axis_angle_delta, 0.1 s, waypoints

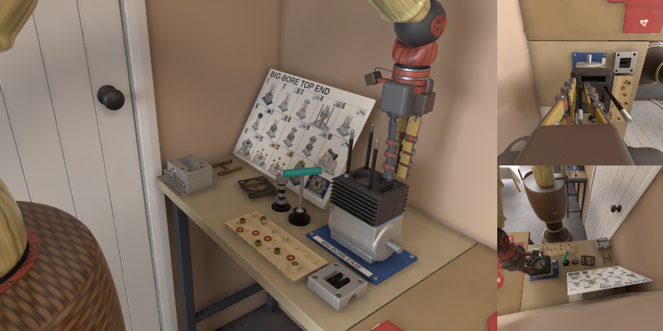R 703 -292 199, 0 0 -100, -97 25 0, 18. Base. Camera -58 -507 562, 71 54 -44, 61 -79 0

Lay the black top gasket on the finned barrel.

position: 0.1 0.1 6.3; rotation: -0.40 -0.22 0.89 0.6
base: 0.0 0.0 0.0
